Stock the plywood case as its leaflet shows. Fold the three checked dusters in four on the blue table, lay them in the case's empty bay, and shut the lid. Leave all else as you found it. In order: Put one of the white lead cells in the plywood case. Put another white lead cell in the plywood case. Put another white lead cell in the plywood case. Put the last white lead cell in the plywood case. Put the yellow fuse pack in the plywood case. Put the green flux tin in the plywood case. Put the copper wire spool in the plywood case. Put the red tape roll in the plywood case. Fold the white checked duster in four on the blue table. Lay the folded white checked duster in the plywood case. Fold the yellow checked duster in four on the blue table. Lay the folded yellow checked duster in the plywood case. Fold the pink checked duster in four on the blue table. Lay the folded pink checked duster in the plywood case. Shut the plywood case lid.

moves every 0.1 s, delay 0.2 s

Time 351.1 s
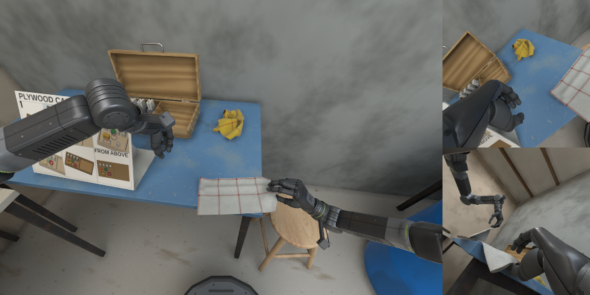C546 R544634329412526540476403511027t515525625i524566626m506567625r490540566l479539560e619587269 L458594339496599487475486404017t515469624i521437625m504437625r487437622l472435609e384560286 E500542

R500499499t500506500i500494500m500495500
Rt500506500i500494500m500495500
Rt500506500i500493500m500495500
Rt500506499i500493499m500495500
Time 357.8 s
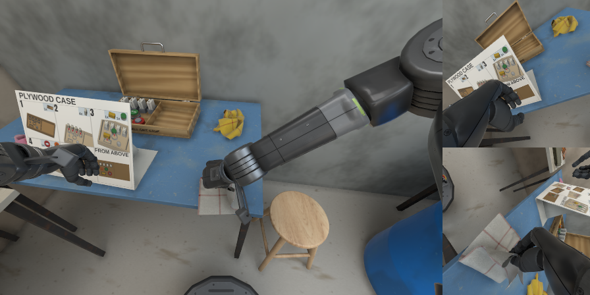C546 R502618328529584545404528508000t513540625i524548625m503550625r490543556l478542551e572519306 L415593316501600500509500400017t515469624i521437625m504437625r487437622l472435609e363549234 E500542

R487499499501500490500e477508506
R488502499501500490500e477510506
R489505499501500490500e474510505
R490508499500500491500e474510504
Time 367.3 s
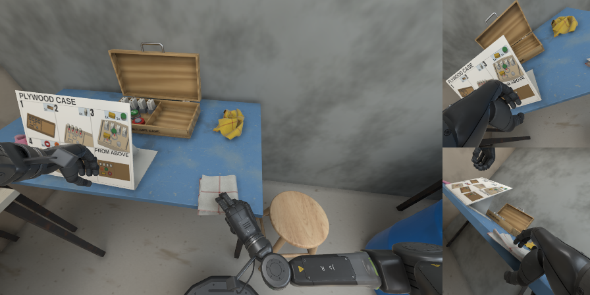C546 R503639315463567564466426558061t515508624i523585625m506585625r490540566l479539560e606605267 L415593316501600500509500400017t515469624i521437625m504437625r487437622l472435609e363549234 E500542

R501500493
R501500493
R501499494
R501500495
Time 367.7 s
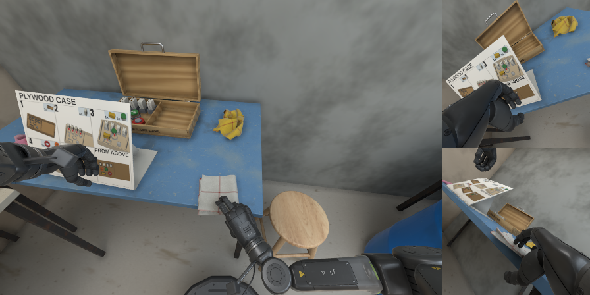C546 R503639312463567564466426558061t515508624i523585625m506585625r490540566l479539560e606606266 L415593316501600500509500400017t515469624i521437625m504437625r487437622l472435609e363549234 E500542

hold
hold
R501499501
hold
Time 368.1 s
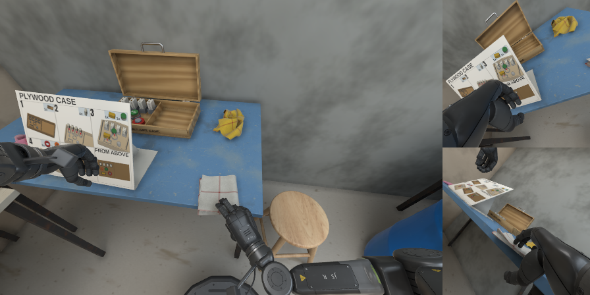C546 R503640311463567564466426558061t515508624i523585625m506585625r490540566l479539560e606606265 L415593316501600500509500400017t515469624i521437625m504437625r487437622l472435609e363549234 E500542

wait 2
R500499506
R500500511
R500501511
R500502506
R501502502
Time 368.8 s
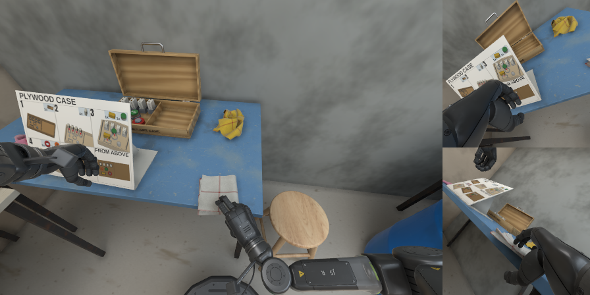C546 R503640313463567564466426558061t515508624i523585625m506585625r490540566l479539560e606606266 L415593316501600500509500400017t515469624i521437625m504437625r487437622l472435609e363549234 E500542

R501502500
R501502498
R501501496
R501500495
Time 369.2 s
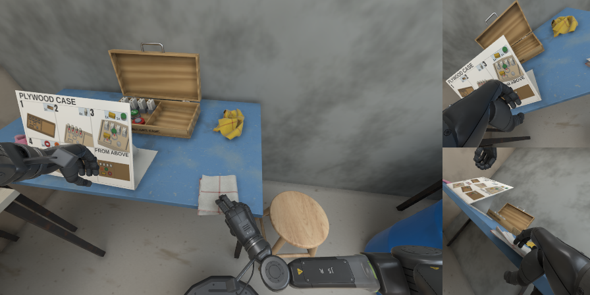C546 R503641314463567564466426558061t515508624i523585625m506585625r490540566l479539560e606606266 L415593316501600500509500400017t515469624i521437625m504437625r487437622l472435609e363549234 E500542

R501500494e501499500
R501500494
R501499495
R501500495
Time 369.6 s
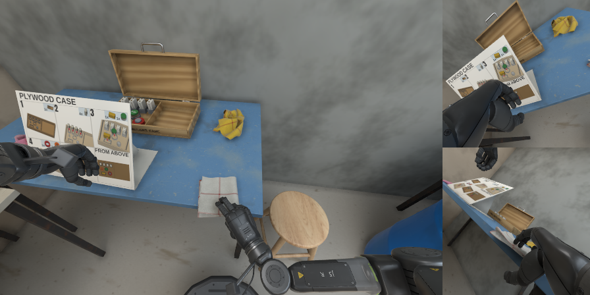C546 R503641312463567564466426558062t515508624i524585625m506585625r490540566l479539560e606607265 L415593316501600500509500400017t515469624i521437625m504437625r487437622l472435609e363549234 E500542

R501500495
hold
hold
hold
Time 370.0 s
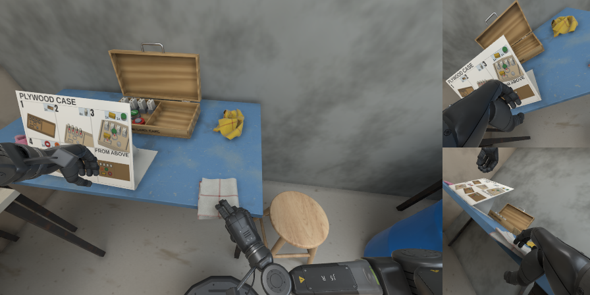C546 R503641310463567564466426558062t515508624i523585625m506585625r490540566l479539560e606607265 L415593316501600500509500400017t515469624i521437625m504437625r487437622l472435609e363549234 E500542

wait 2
R500496501t500507500i500494500m500495500
R499492502
R498491502t500506500i500495500m500495500
R498493503t500504500i500495500m500495500
R498494503t500504500i500495500m500495500
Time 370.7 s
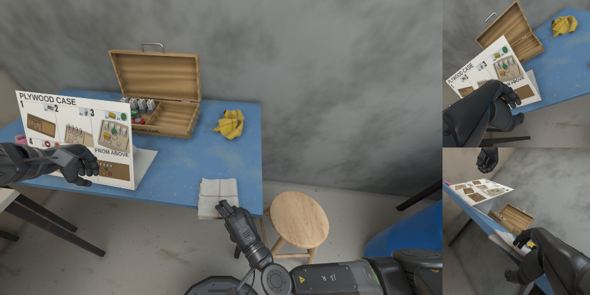C546 R502640310463567564466426558053t515513624i523581625m506582625r490540566l479539560e606607265 L415593316501600500509500400017t515469624i521437625m504437625r487437622l472435609e363549234 E500542

R498495503i500495500m500495500
R498495502t500504500i500495500m500495500
R498495502t500504500i500496500m500495500
R498494503t500504500i500496500m500495500
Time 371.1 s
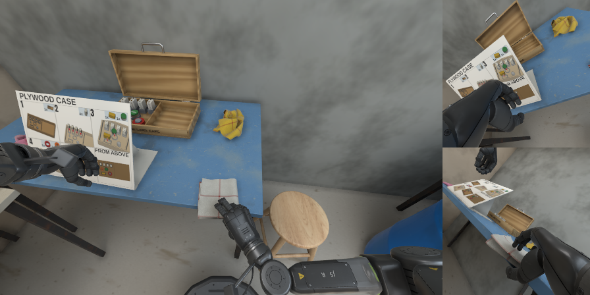C546 R501637311463567564466426558042t515518624i523575625m506576625r490540566l479539560e605607266 L415593316501600500509500400017t515469624i521437625m504437625r487437622l472435609e363549234 E500542

R498494503t500504500i500496500m500495500
R498494503t500504500i500496500m500495500
R498495502t500504500i500496500m500495500
R499497502t500505500i500496500m500495500
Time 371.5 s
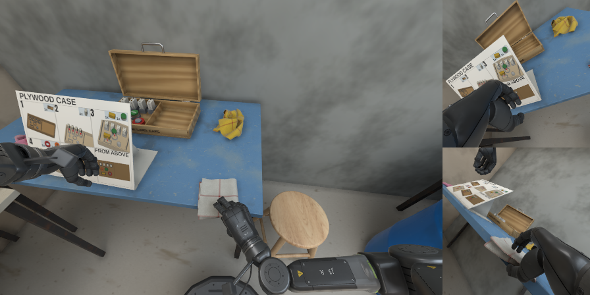C546 R500635312463567564466426558032t515523624i523569625m506569625r490540566l479539560e605607267 L415593316501600500509500400017t515469624i521437625m504437625r487437622l472435609e363549234 E500542

Rt500505500i500496500m500495500
Rt500505500i500496500m500495500
Rt500505500i500496500m500495500
Rt500505500i500495500m500495500
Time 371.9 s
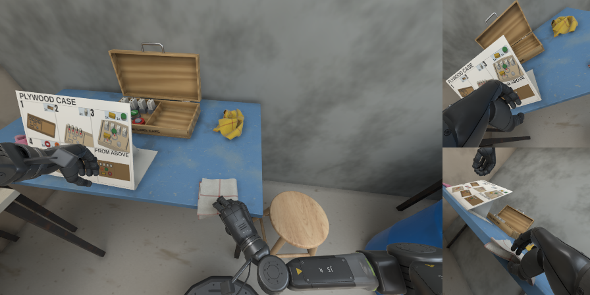C546 R500634312463567564466426558020t515528624i523564625m506563625r490540566l479539560e604607267 L415593316501600500509500400017t515469624i521437625m504437625r487437622l472435609e363549234 E500542

Rt500505500i500495500m500495500
Rt500505500i500495500m500495500
Rt500505500i500495500m500495500
Rt500505500i500495500m500495500
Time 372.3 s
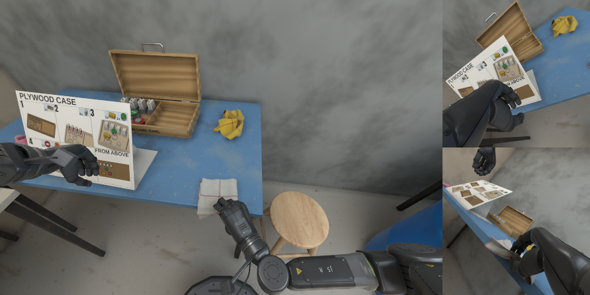C546 R500634312463567564466426558008t515534625i524559625m506556625r490540566l479539560e604607267 L415593316501600500509500400017t515469624i521437625m504437625r487437622l472435609e363549234 E500542

Rt499507500i500494500m500494500
Rt499508499i500493499m500493499
Rt499505499i499492498
Rt500516495i498492497m499492496r500500499l500500499
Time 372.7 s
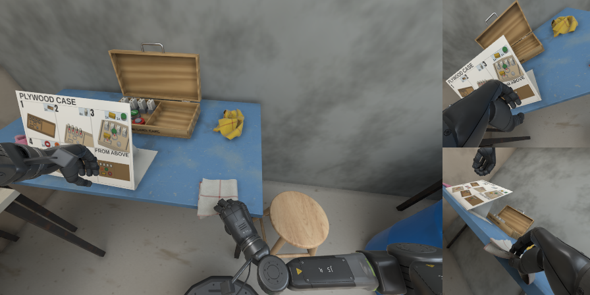C546 R500634312463567564466426558003t516536626i524555627m507552627r490540566l479539560e604607267 L415593316501600500509500400017t515469624i521437625m504437625r487437622l472435609e363549234 E500542

Rt501525491i496489496m498489494r500500497l500500497
Rt502532487i495486494m497486491
Rm498486492r500500497l501500497
Rr500500497
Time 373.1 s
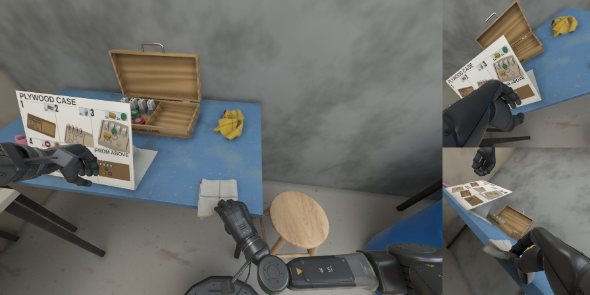C546 R499634312463567564466426558001t516536626i524552626m507551627r490540564l479539558e604607267 L415593316501600500509500400017t515469624i521437625m504437625r487437622l472435609e363549234 E500542

Rr500500497l501501498
Rr500500497l500500498
R501500500r500500497l500500498
R502496499l500500498
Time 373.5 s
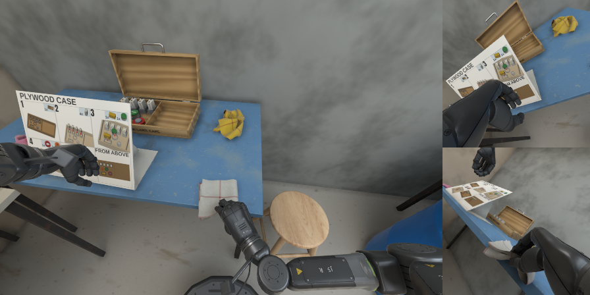C546 R499634312463567564466426558000t514536626i522552626m504551627r490540561l479540555e604607267 L415593316501600500509500400017t515469624i521437625m504437625r487437622l472435609e363549234 E500542

R502490497r500501498l500501498e502496503
R502485497e503495505
R502480499l500501499
R505476504500502500500r499501499l500501499
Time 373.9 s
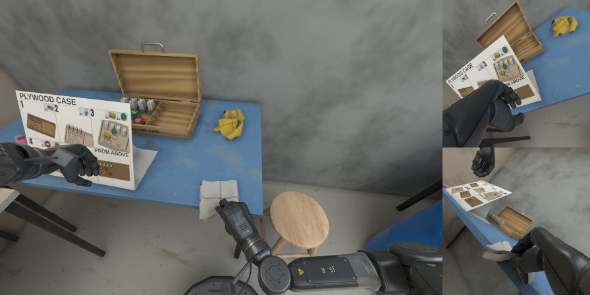C546 R500631311463567564466426558000t514536626i522552626m504551627r491540558l479540552e605606267 L415593316501600500509500400017t515469624i521437625m504437625r487437622l472435609e363549234 E500542

R507471508500504500500
R509468513500505500500r500501499e502491510
R510468516500506501500r500502499l500501500e502489512
R512469521500506500500
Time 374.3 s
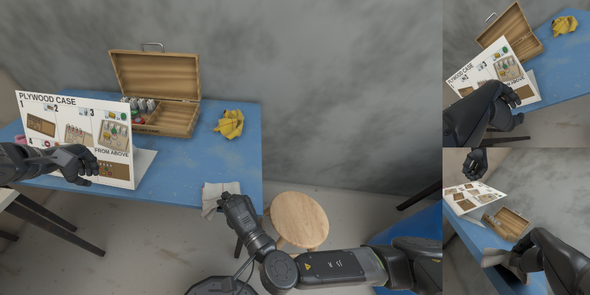C546 R501622313465567565468426559000t514536626i522552626m504551627r490541557l478541551e606604269 L415593316501600500509500400017t515469624i521437625m504437625r487437622l472435609e363549234 E500542

R513473525500506500500
R515478528499506500500
R516480531499507500500
R517482532499507500500e504484512
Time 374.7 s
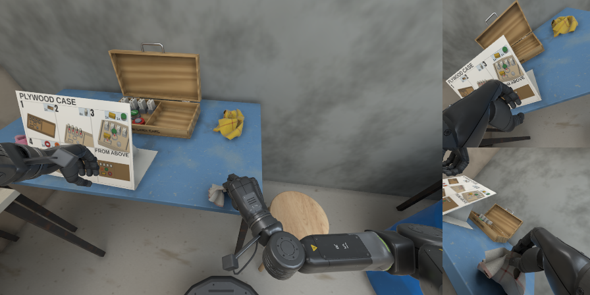C546 R506610322470567568473426562000t514536626i522552626m504551627r490543556l478542551e607599274 L415593316501600500509500400017t515469624i521437625m504437625r487437622l472435609e363549234 E500542

R517483533499507499500e504483512
R517483533499506500500e504483511
R517483532499506500500e503485509
R517483533499507500500e503485509
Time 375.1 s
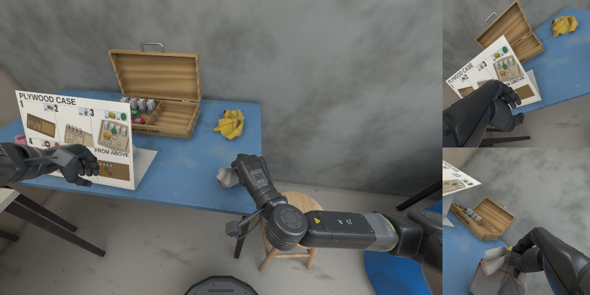C546 R513603334477569569478428565000t514536626i522552626m504551627r490543556l478542551e608593278 L415593316501600500509500400017t515469624i521437625m504437625r487437622l472435609e363549234 E500542

R517483533499507499500e501485509
R517483532499507499500e501486509
R517484532499506500500e501487509
R517483533499506500500e500487509
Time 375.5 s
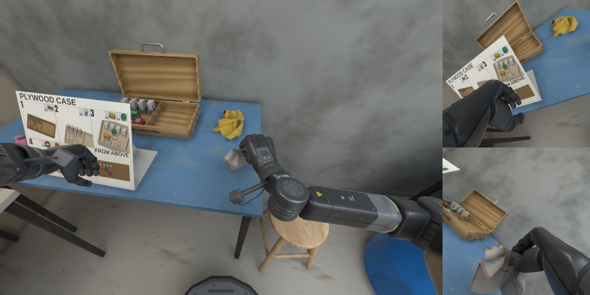C546 R519597348484570569484429568000t514536626i522552626m504551627r490543556l478542551e609587282 L415593316501600500509500400017t515469624i521437625m504437625r487437622l472435609e363549234 E500542

R516485530500506500500e499488508
R510489518500504500500e498493505
R504495506
hold
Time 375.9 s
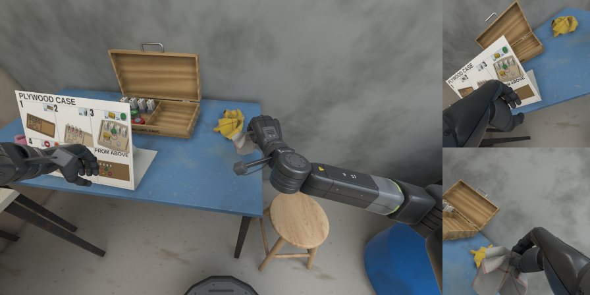C546 R526591360490571570490429570000t514536626i522552626m504551627r490543556l478542551e610581285 L415593316501600500509500400017t515469624i521437625m504437625r487437622l472435609e363549233 E500542

hold
R501500500
hold
hold
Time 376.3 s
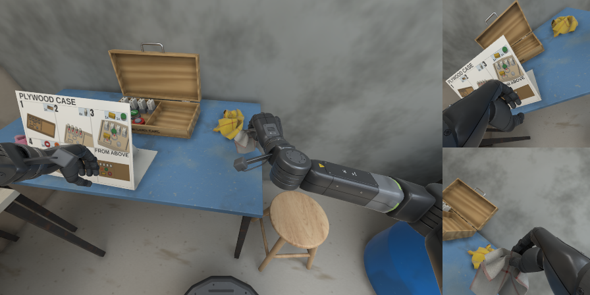C546 R526590360490571570490429570000t514536626i522552626m504551627r490543556l478542551e609581286 L415593316501600500509500400017t515469624i521437625m504437625r487437622l472435609e363549234 E500542

hold
hold
hold
hold
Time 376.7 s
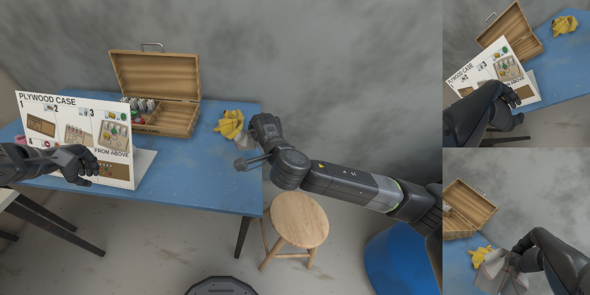C546 R526591361490571570490429570000t514536626i522552626m504551627r490543556l478542551e609581286 L415593316501600500509500400017t515469624i521437625m504437625r487437622l472435609e363549233 E500542

hold
hold
hold
hold
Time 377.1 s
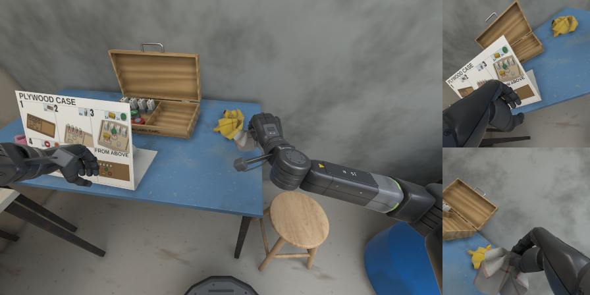C546 R526591361490571570490429570000t514536626i522552626m504551627r490543556l478542551e609581286 L415593316501600500509500400017t515469624i521437625m504437625r487437622l472435609e363549233 E500542

hold
hold
hold
hold
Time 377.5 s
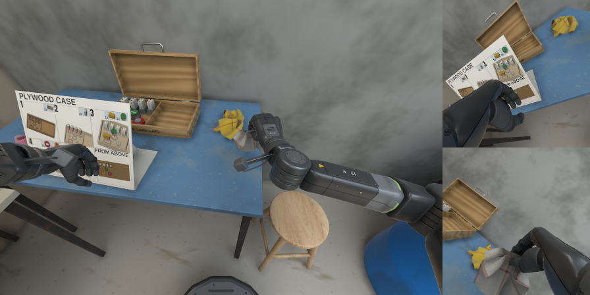C546 R526591361490571570490429570000t514536626i522551626m504551627r490543556l478542551e609581286 L415593316501600500509500400017t515469624i521437625m504437625r487437622l472435609e363549233 E500542

hold
hold
hold
hold
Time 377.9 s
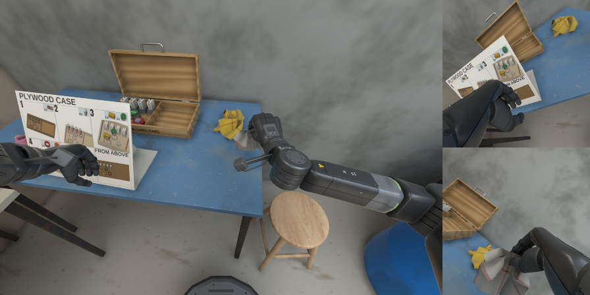C546 R526591361490571570490429570000t514536626i522551626m504551627r490543556l478542551e609581286 L415593316501600500509500400017t515469624i521437625m504437625r487437622l472435609e363549233 E500542

hold
hold
hold
hold
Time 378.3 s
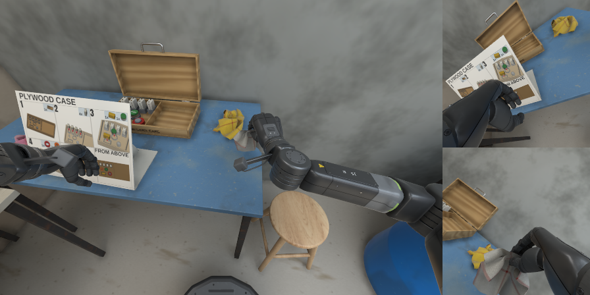C546 R526591361490571570490429570000t514536626i522551626m504551627r490543556l478542551e609581286 L415593316501600500509500400017t515469624i521437625m504437625r487437622l472435609e363549233 E500542

B502501503
B509507515
B520517533
B531527550
B537533560
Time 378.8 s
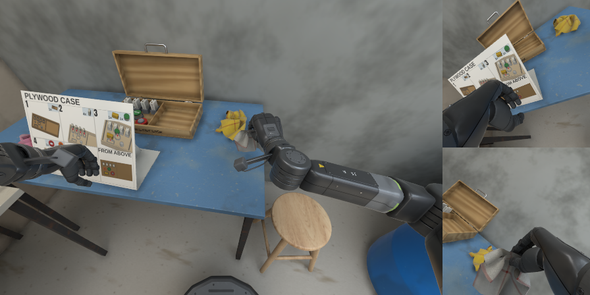C546 R526590361489570570490429570000t514536626i522551626m504551627r490543556l478542551e610581285 L415593316500600501509501400017t515469624i521437625m504437625r487437622l472435609e362549236 E500542

B539535563
B535532558
B528525546
B517515529
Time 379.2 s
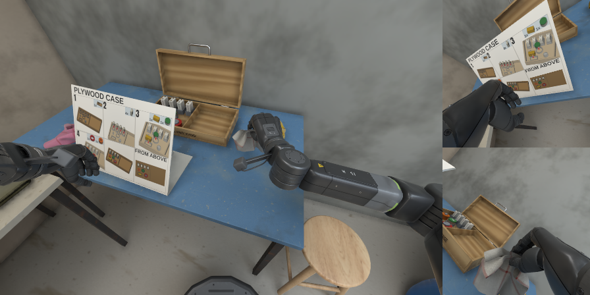C547 R526591360490571570490430570000t514536626i522551626m504551627r490543556l478542551e612581280 L415594316501600500509500400017t515469624i521437625m504437625r487437622l472435609e365549233 E500542

hold
hold
hold
hold
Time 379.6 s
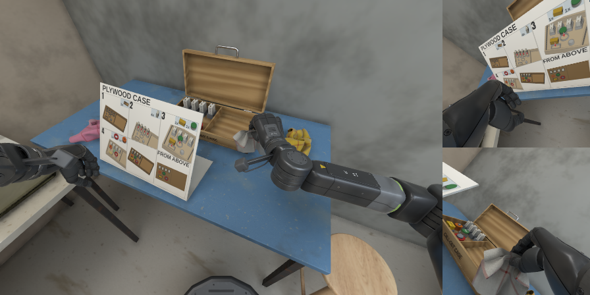C547 R527591360490571570490430570000t514536626i522551626m504551627r490543556l478542551e611581284 L416593315501600500509500400017t515469624i521437625m504437625r487437622l472435609e364549232 E500542

hold
hold
hold
hold
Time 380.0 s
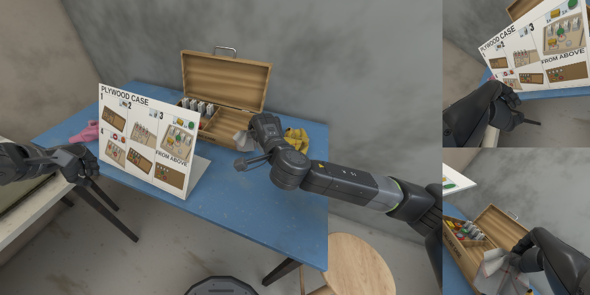C546 R526591361490571570490429570000t514536626i522551626m504551627r490543556l478542551e609581286 L415593316501600500509500400017t515469624i521437625m504437625r487437622l472435609e363549233 E500542

hold
hold
hold
hold
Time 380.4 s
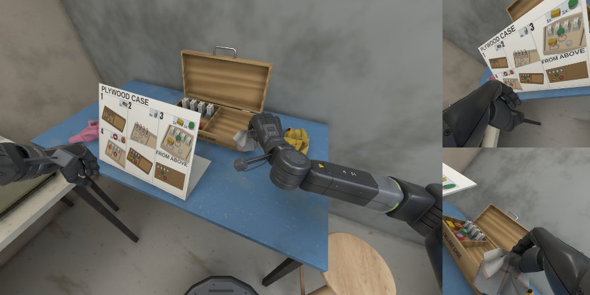C546 R526591361490571570490429570000t514536626i522551626m504551627r490543556l478542551e609581286 L415593316501600500509500400017t515469624i521437625m504437625r487437622l472435609e363549234 E500542

hold
hold
hold
hold
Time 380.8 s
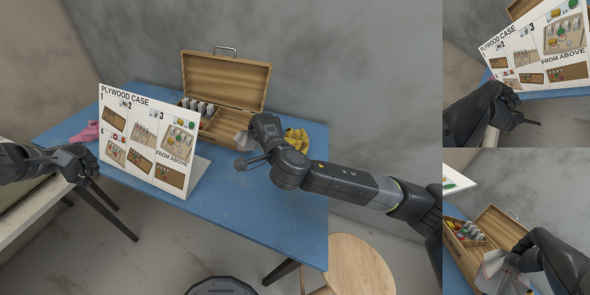C546 R526591361490571570490429570000t514536626i522551626m504551627r490543556l478542551e609581286 L415593316501600500509500400017t515469624i521437625m504437625r487437622l472435609e363549233 E500542

hold
hold
hold
hold
